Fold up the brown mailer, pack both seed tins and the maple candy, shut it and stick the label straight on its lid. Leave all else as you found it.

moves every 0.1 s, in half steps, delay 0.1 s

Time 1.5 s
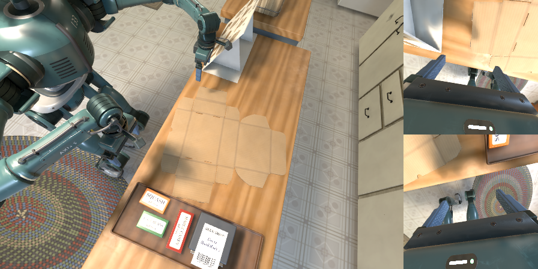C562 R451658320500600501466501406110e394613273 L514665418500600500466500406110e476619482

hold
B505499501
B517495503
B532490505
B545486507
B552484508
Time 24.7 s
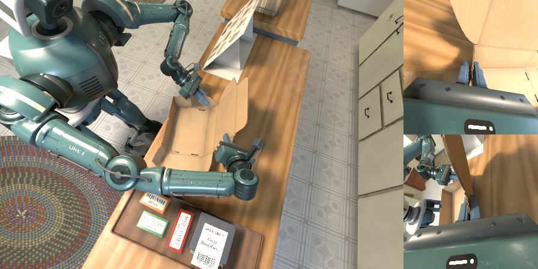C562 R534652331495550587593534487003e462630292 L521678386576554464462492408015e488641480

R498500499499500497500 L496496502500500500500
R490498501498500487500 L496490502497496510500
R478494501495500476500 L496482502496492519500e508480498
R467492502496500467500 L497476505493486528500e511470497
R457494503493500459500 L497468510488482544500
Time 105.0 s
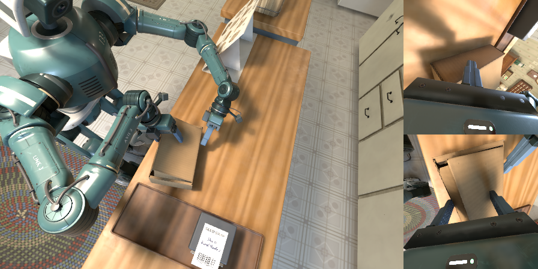C562 R484668334532595494593467483081e442615266 L515677335464568436488429430000e504635439

R508494498503498511492 L495502493
R502502501501500505500
R492512502502500508510
R484514504502500513500 L500500500
R479510504502500517520
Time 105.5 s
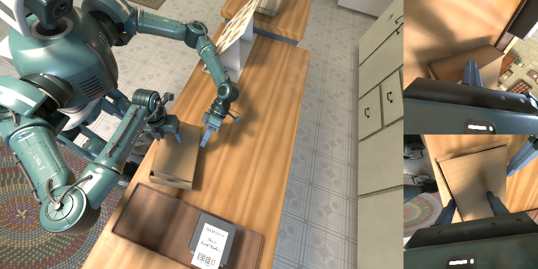C562 R483668334522597496596477484076e443615267 L514677334464568437488429430000e504636437

R482508503502500517500
R486506501503498515500
R490504501
R495502501501500505500
hold
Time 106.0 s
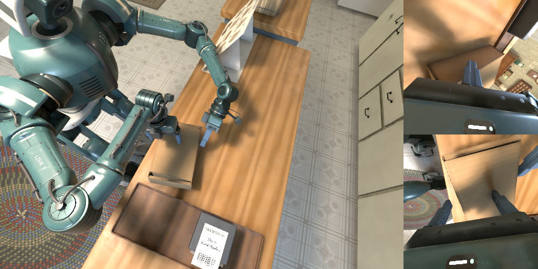C562 R480669334512599498598488483092e443616267 L514677334464568437488429430000e504636438

hold
R489510503498498499506
R482520503499498495508
R482528503500500493500
R486530504500500493500
R490532501
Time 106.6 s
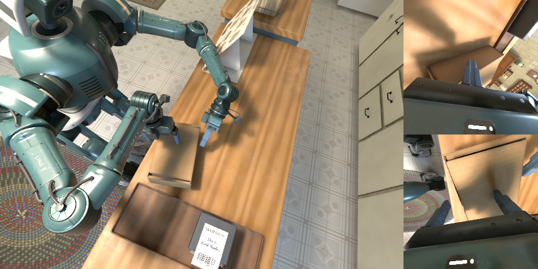C562 R477672335516599497597484484101e443617266 L514677334464568437488429430000e504636438

R496530500499500497500
R498520499
R498510499
R498486499e500484500 L507502500
R498458499 L513502498
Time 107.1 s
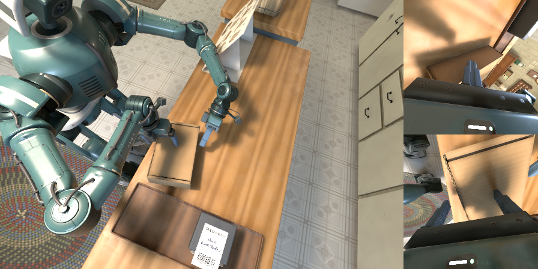C562 R476676335521598497596479484101e442619266 L514677334464568437488429430000e504636438

R500436500 L514500499
R499436502 L514502499
R500460500
R500484500
L500500500
